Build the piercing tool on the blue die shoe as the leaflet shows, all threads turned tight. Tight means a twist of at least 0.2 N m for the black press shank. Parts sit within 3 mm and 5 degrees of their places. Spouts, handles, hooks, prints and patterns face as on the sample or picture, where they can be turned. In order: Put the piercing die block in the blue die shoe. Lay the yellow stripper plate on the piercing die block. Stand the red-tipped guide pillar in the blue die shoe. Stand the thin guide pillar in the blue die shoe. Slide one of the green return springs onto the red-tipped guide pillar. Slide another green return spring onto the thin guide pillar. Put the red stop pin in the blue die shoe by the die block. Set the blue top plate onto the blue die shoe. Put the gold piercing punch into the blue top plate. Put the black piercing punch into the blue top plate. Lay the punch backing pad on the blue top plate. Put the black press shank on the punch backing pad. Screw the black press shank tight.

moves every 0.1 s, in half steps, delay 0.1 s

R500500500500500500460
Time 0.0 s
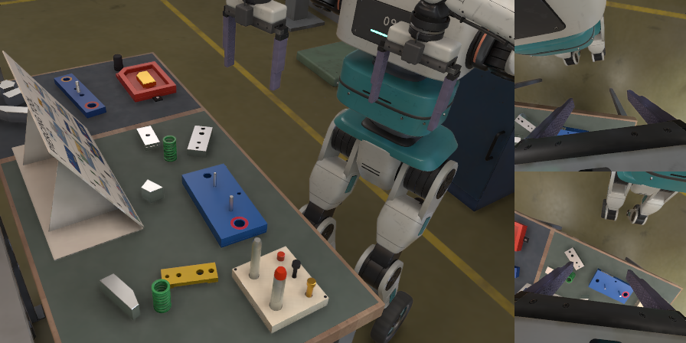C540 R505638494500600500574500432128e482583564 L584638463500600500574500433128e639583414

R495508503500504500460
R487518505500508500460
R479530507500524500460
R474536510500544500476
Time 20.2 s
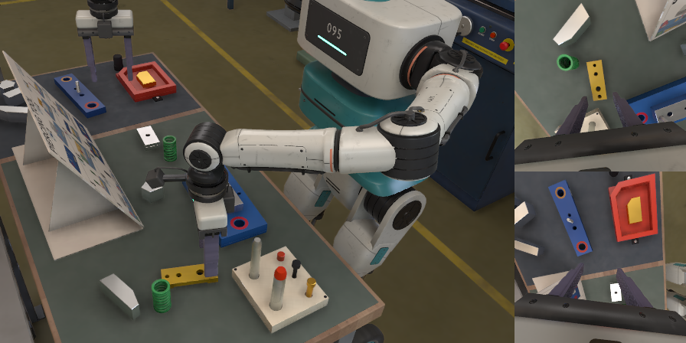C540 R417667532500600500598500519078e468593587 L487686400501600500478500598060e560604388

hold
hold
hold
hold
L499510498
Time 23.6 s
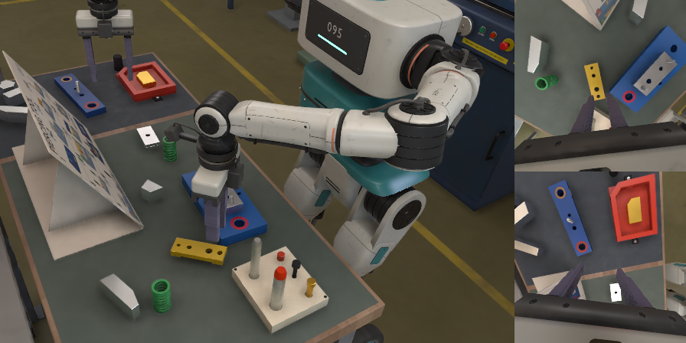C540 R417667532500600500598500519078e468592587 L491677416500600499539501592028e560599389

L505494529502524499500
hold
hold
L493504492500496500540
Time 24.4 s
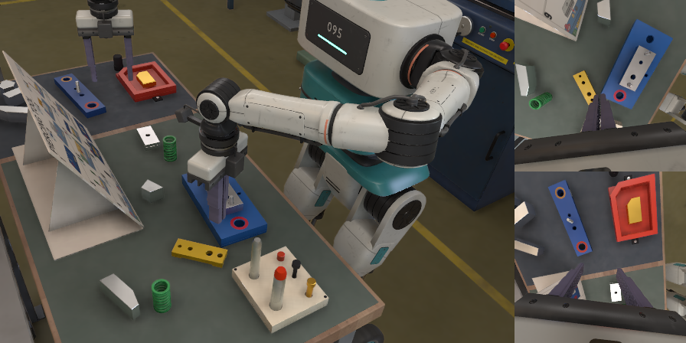C540 R417667532500600500598500519078e468592587 L490678418500600499547501588014e559600390

L477542467501464502525
L485536478500478500500
L492526491
L499514498
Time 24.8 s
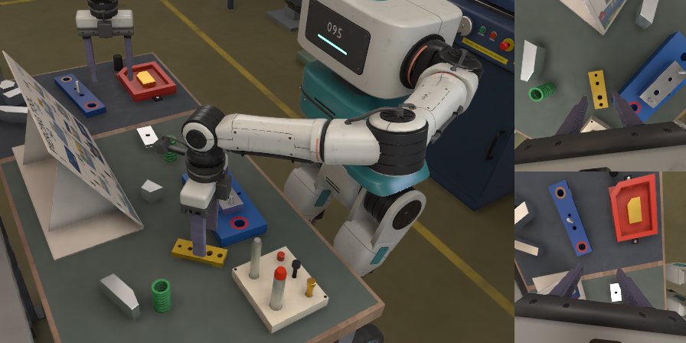C540 R417667532500600500598500519078e468592587 L485687411500600500524500597061e556605391

hold
L500500500
hold
hold
L500508500
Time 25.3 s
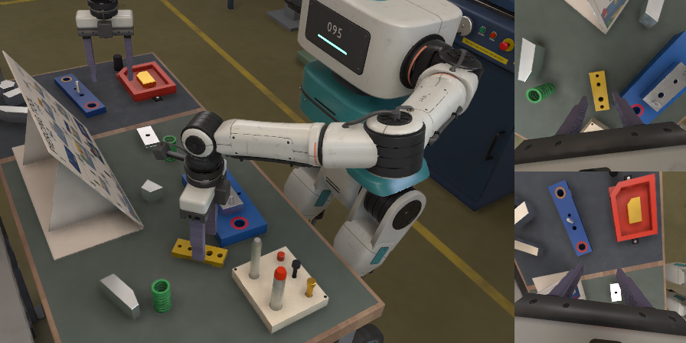C540 R417667532500600500598500519078e468592587 L485688411500600500524500597061e556606391

L500518500
L500528500
L497530499
L500524500
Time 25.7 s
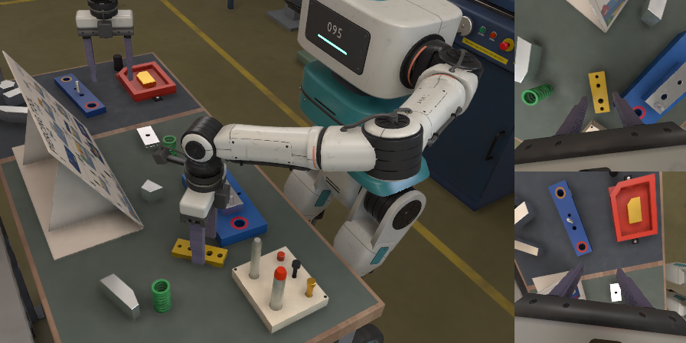C540 R417667532500600500598500519078e468592587 L485692411500600500524500597061e555608391

L500516500
L500508500
hold
hold
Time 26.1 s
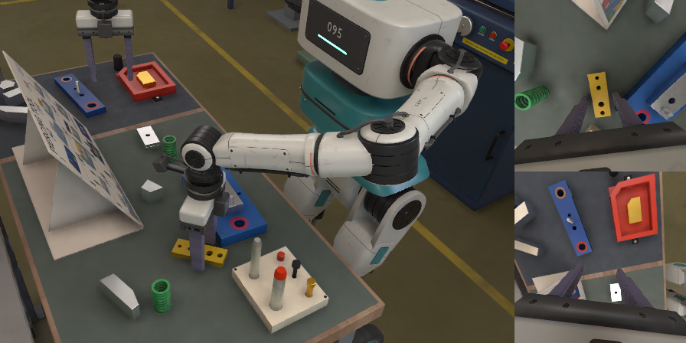C540 R417667532500600500598500519078e468592587 L485695411500600500524500597061e555609391

L500500500500500500460
L500500500500500500460
L500500500500500500460
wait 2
L500500500500500500460
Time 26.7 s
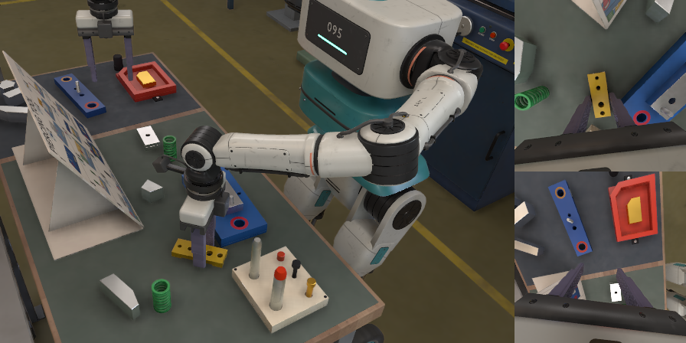C540 R417667532500600500598500519078e468592587 L485695411500600500524500597038e555609391

L500500500500500500490
L500500500500500500490
L500500500500500500490
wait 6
L500488500
L498472501
L498450505500506500500
L502434512500516500500
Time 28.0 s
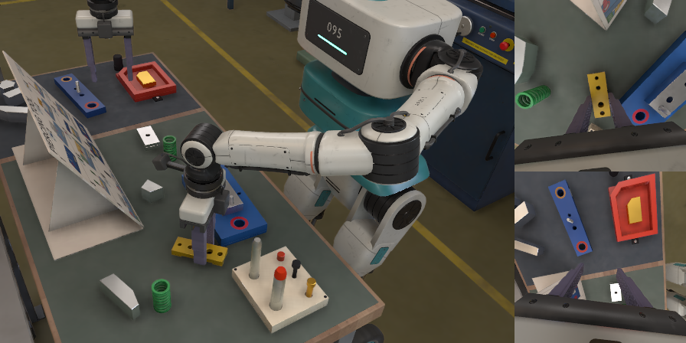C540 R417667532500600500598500519078e468592587 L485693411500600500524500597038e555608391

L507424528500534500500
L512424546500552500500
L516440565500560500500e498462508
L519458579500560500500e491470512
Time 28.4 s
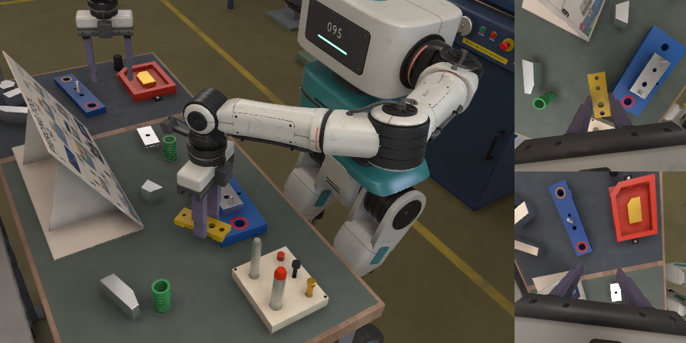C540 R417667532500600500598500519078e468592587 L486678417500600500547500588038e556601391

L521474589502556499500
L522488591502552499500
L520502580502544499500
L517512566500534500500
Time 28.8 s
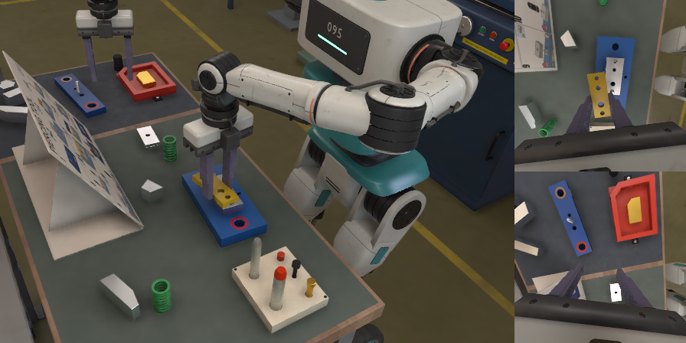C540 R417667532500600500598500519078e468592587 L491672438500600500582500557038e552597395

L510518542500518500500
L505520520
L501514506502500499500
hold
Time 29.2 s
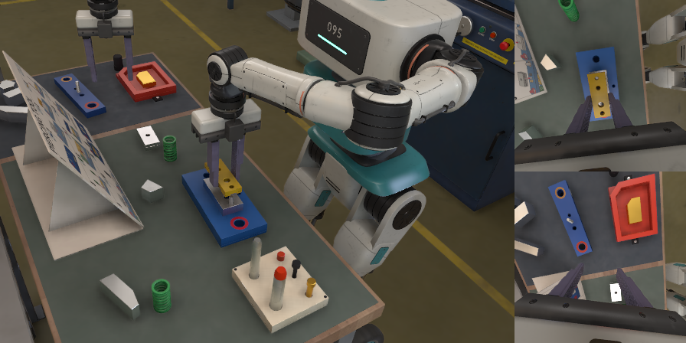C540 R417667532500600500598500519078e468592587 L493675446500600499589500546038e549599397

hold
hold
L500504500
L501510502
L501514502
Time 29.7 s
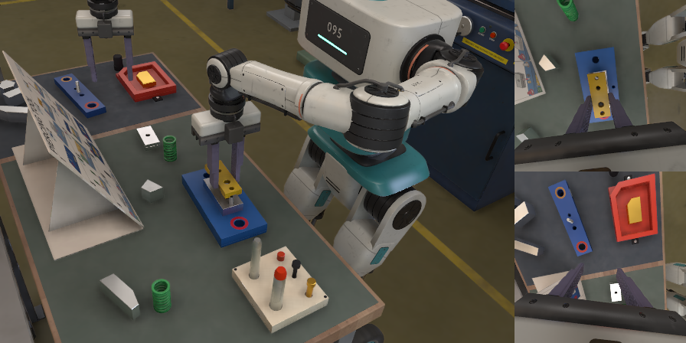C540 R417667532500600500598500519078e468592587 L493677446500600500588500547038e549599397

L500516500
L500518500
L500520500
L500520500
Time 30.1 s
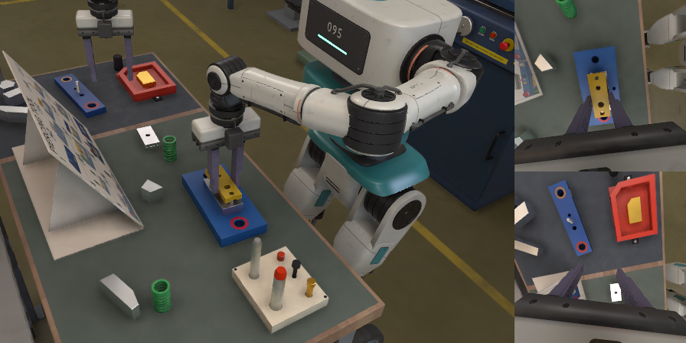C540 R417667532500600500598500519078e468592587 L493680446500600500589500547038e549601397

L500526500
L500526500
L500524500
L500528500
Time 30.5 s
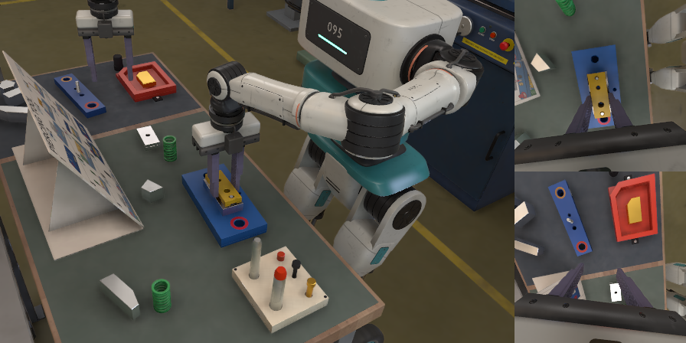C540 R417667532500600499598500519078e468592587 L493682446500600499589500546038e548602397

L500532500
L500532500500500500500
L500528500
L500514500
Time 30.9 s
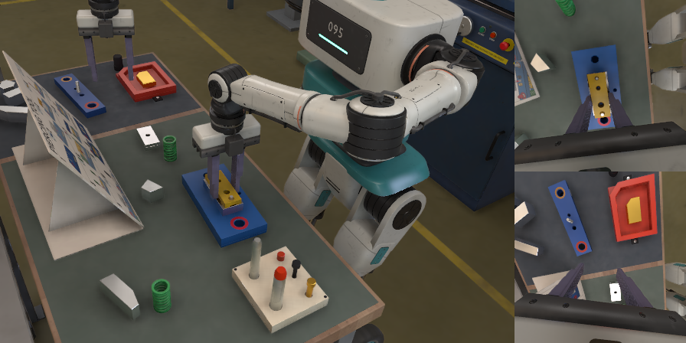C540 R417667532500600499598500519078e468592587 L493683446499600500589500546039e549603397

L500502500
L500498500
hold
hold
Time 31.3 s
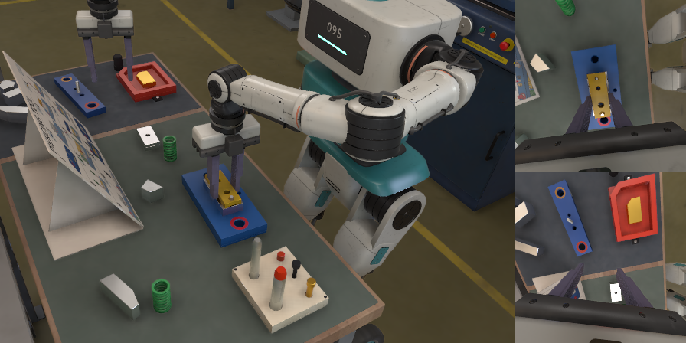C540 R417667532500600500598500519078e468592587 L493683446500600500589500546038e549603397

hold
L500500500500500500522
hold
hold
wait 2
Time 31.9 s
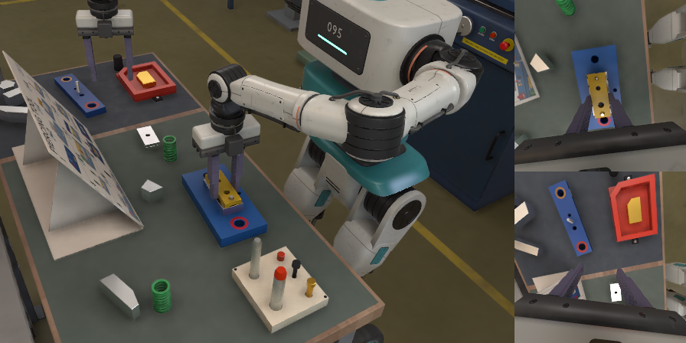C540 R417667532500600500598500519078e468592587 L493683446500600500589500546038e549603397

hold
hold
hold
L500486500
L501468497
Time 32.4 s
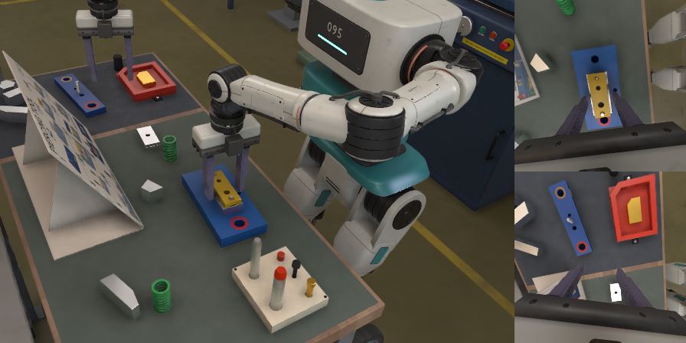C540 R417667532500600500598500519078e468592587 L493683446500600500589500546060e549603397

L505446488
L512432473
L522434446499498498500e545462474
L530444423499496498500
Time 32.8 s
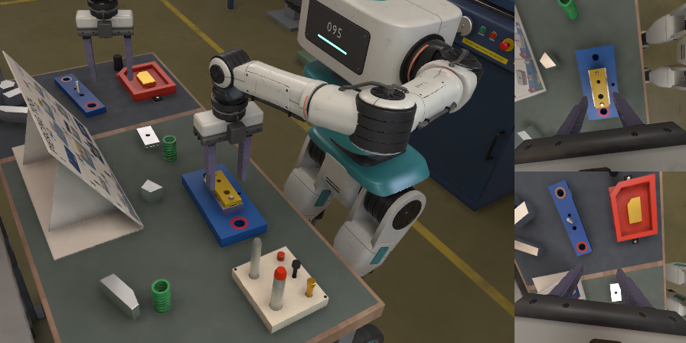C540 R417667532500600500598500519078e468592587 L495671442499600500589501546060e555596393

L537458410500496500500
L538470405500496500477
L539478402499496498500
L539480402499496498500
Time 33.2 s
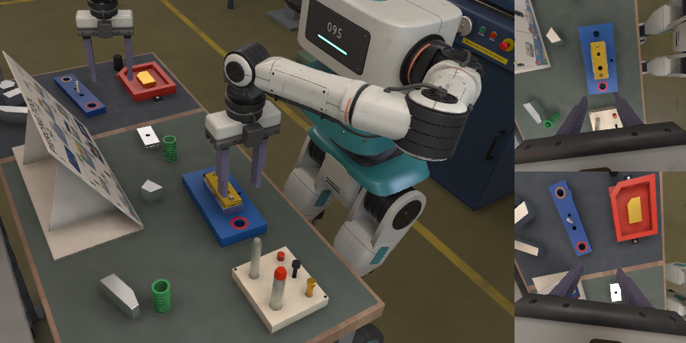C540 R417667532500600500598500519078e468592587 L502663425499600500587501549060e567594386

L541482401499496498500
L540482400499496498500
L538484401499496498500e561500486
L539486402500496500500
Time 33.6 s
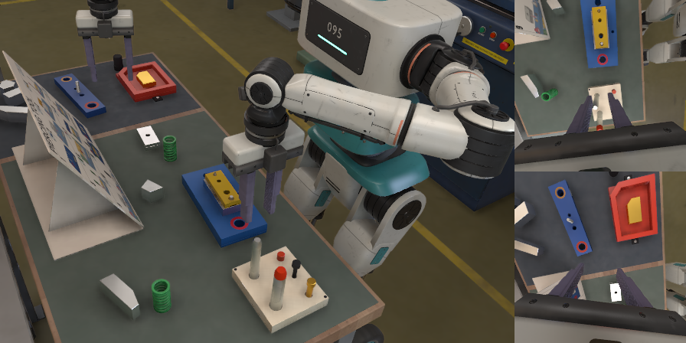C540 R417667532500600499598500519078e468592587 L511659403500600500586500551037e582596381

L537496410499496498500
L531506421
L521516447
L512520473
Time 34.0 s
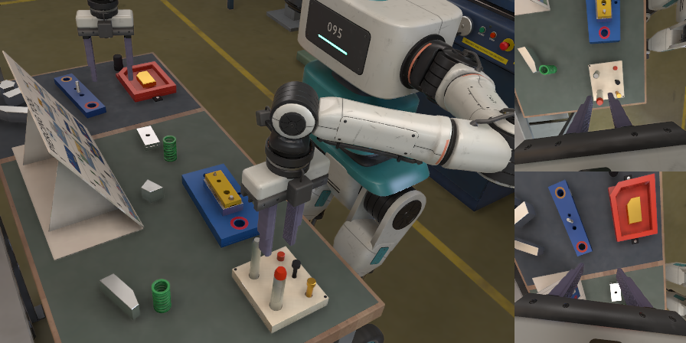C540 R417667532500600499598500519078e468592587 L518657383500600500584500554037e593597379

L505514488
hold
hold
hold
hold
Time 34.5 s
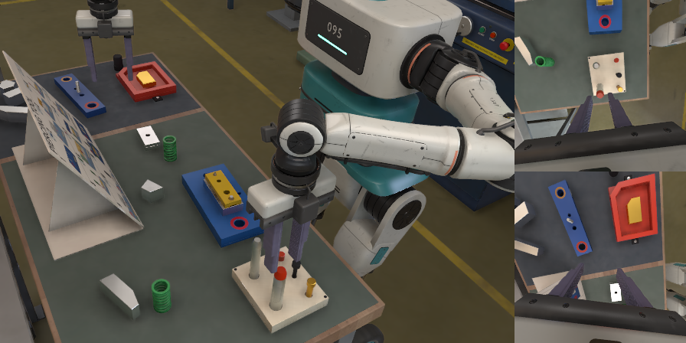C540 R417667532500600500598500519078e468592587 L520660379501600500584499554037e594599378

L498510501501498502500
L498522501
L500538500
L500546500
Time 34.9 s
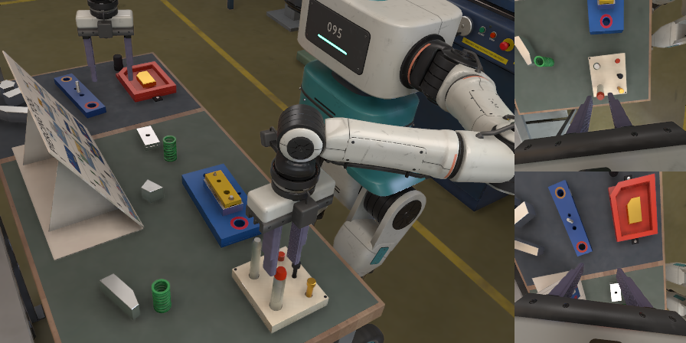C540 R417667532500600500598500519078e468592587 L520665379500600500584500554037e595601378

L500546500
L502540499
L502528499
L500518500
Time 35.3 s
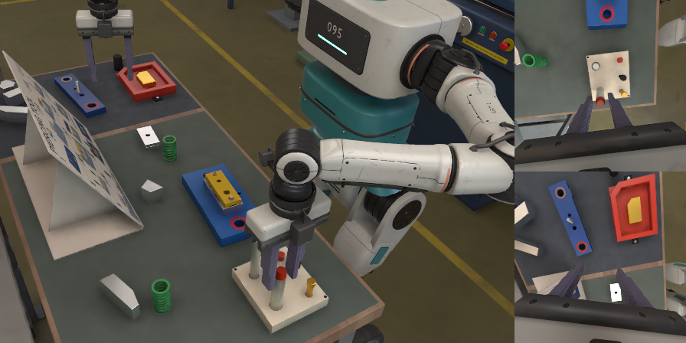C540 R417667532500600500598500519078e468592587 L520673379500600500584500554037e595604378

hold
L500502500
L500500500499500503463
hold
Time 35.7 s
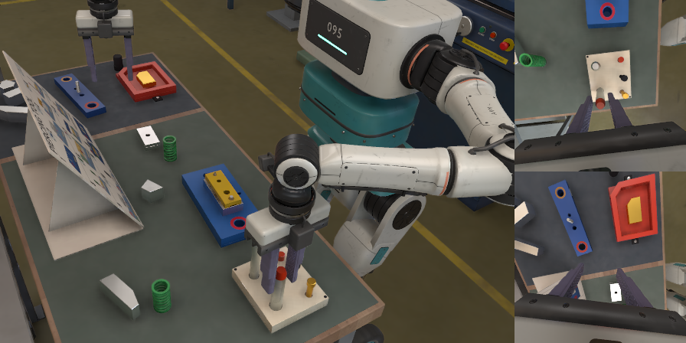C540 R417667532500600500598500519078e468592587 L520674379500600500584500554037e595604378

L500500500500500500500
hold
hold
hold
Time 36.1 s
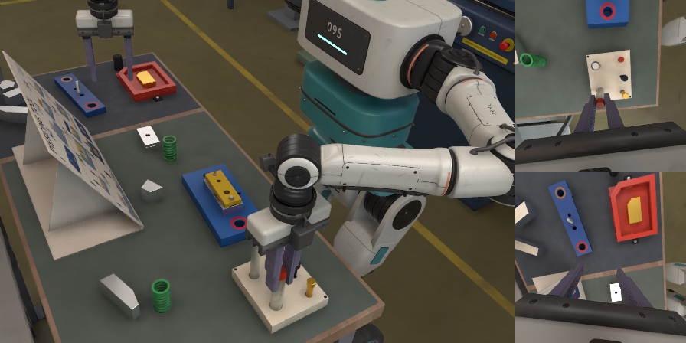C540 R417667532500600500598500519078e468592587 L520674379499600500584501554020e595604378

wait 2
L498486501
L498468501e501484502
L499440503e502472503
L502420508
L508412526
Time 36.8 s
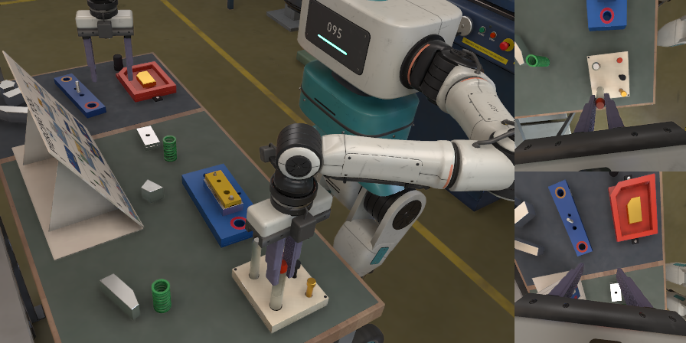C540 R417667532500600500598500519078e468592587 L520665380499600500584501554020e595599378

L515416547500502500500
L524444571500504500500
L526478591500504500500
L517504600500504500500
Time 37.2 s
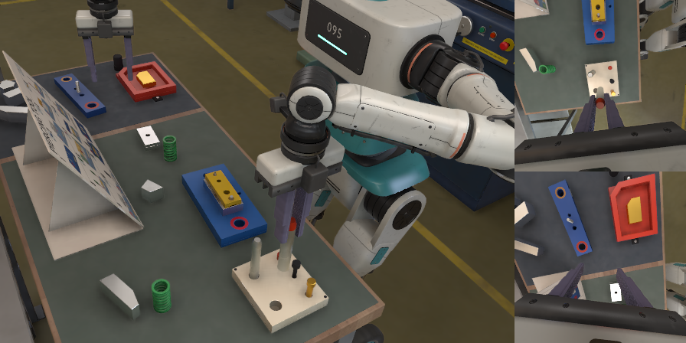C540 R417667532500600500598500519078e468592587 L524651392499600499585501553020e597596379

L503518604502504499500
L480522599502504499500e448488506
L452522589503506501500e425482513
L430522576e406486521
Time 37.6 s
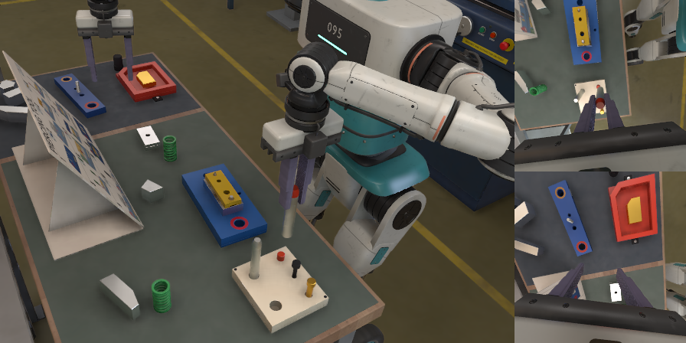C540 R417667532500600500598500519078e468592587 L522655413499600499587501550020e587593380

L421524563500504500500e403492527
L424530552e413500528
L437534543501502502500
L459532525
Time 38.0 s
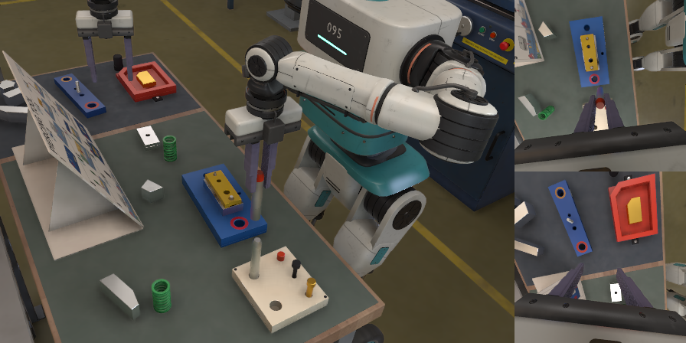C540 R416667532500600500598500519078e468592587 L506661427500600499588500548020e568593386

L478528510
L492516502
L498504501
hold
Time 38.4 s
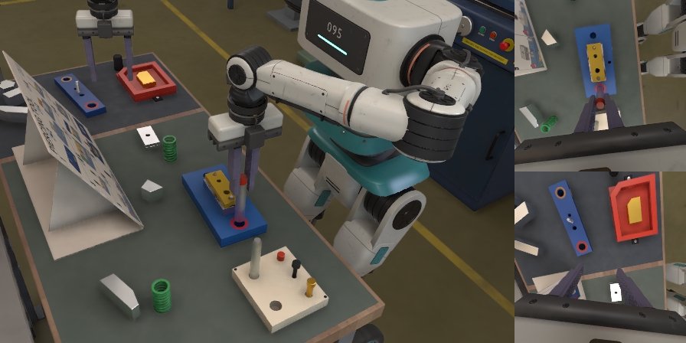C540 R417667532500600500598500519078e468592587 L502666429499600500588501547020e565595387

hold
L502506499
L502512499
L502514499502500499500
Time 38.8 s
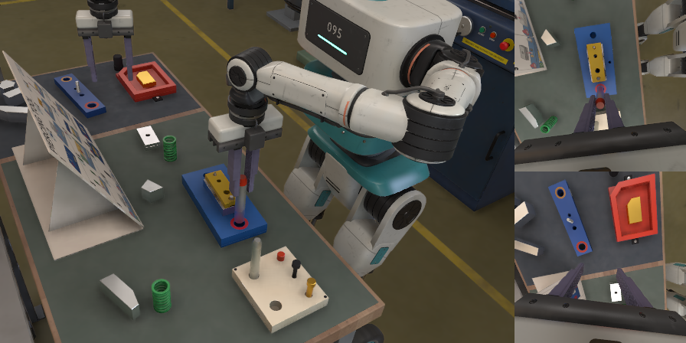C540 R417667532500600500598500519078e468592587 L502668429499600500588501547020e565596387

L500514500
L500516500
L500518500
L500524500
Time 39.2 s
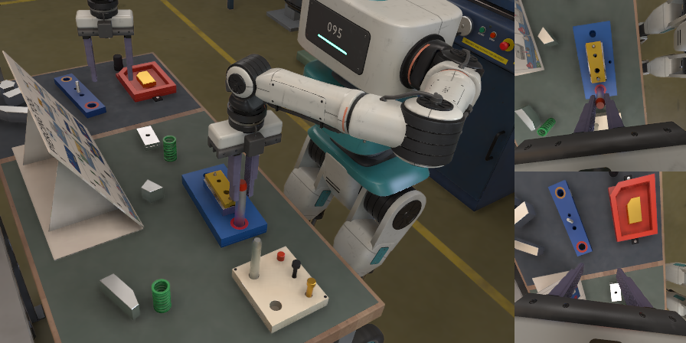C540 R417667532500600500598500519078e468592587 L502670429499600500588500547020e565597387

L500526500
L500528500
L500530500
L500530500
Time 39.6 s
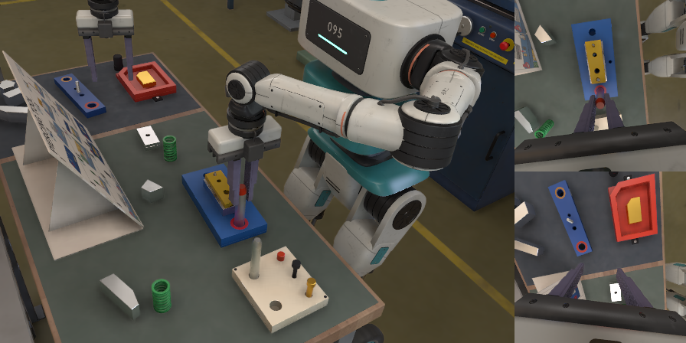C540 R417667532500600499598500519078e468592587 L502674429499600500588500547020e564599387

L500528500
L500532500
L500538500
hold
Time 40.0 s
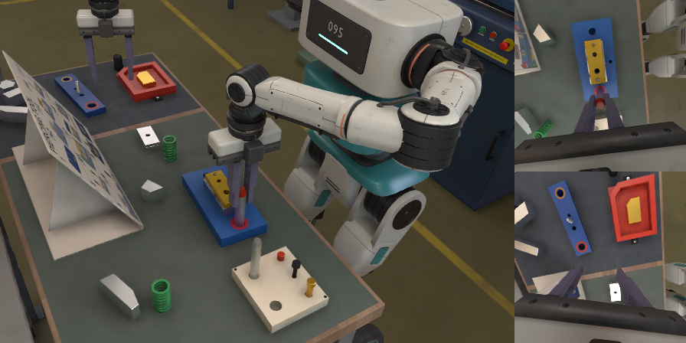C540 R417667533500600499598500519078e468592587 L502674429499600500588501547021e564599387

L502534499
L502516499
L502500499
L502496499
